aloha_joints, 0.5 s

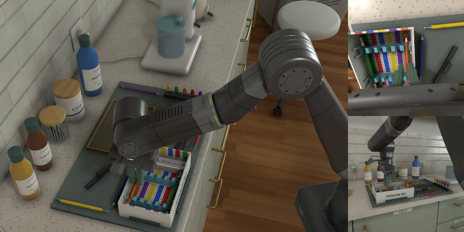R joints 9 45 70 0 66 -73, 618 -157 66, 0 0 -100, 90 -44 0, 11. Torso joints 441. Base. Camera 664 570 1007, -14 -70 -70, -98 19 0
[0.163, 0.778, 1.214, 0.002, 1.151, -1.278, 0.10, 0.441, 0.000, 0.000, 0.000]

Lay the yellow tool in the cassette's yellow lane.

[0.152, 0.775, 1.079, 0.003, 1.292, -0.973, 0.18, 0.441, 0.000, 0.000, 0.000]
